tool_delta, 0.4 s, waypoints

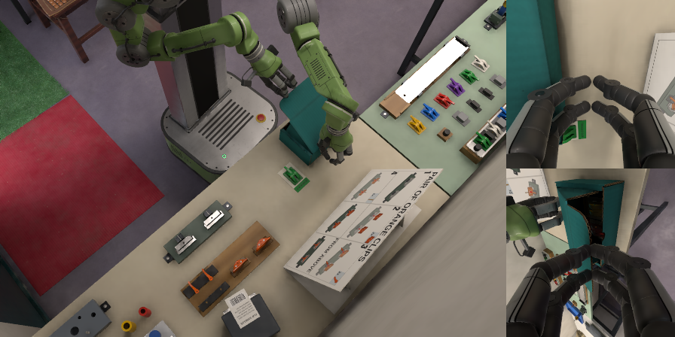R 113 1196 744, 62 74 -28, -52 65 56, 0, tips 18 -5 145, 18 6 146, -18 7 147, -18 -5 147. L 258 1304 580, 9 99 -10, 68 -14 -72, 2, tips 19 10 147, 18 -8 146, -18 -7 146, -18 9 146. Base. Camera 1364, 1 93 38, 100 -1 0

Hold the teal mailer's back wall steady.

R505516518502499499501t500504499i500492497m500491496r500508496 L500498505500500500504i500495502m500494501r500500500 B500500500
